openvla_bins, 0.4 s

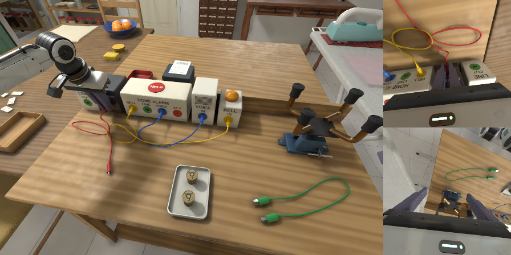R 422 51 330, -1 39 92, -100 2 -2, 128. L -309 -76 668, 5 44 90, -99 -13 12, 11. Base. Head 10 47. Camera 486, 0 -68 -73

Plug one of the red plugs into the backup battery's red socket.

128 128 128 128 128 128 255 128 128 128 128 128 128 50 128 128 128 128 128
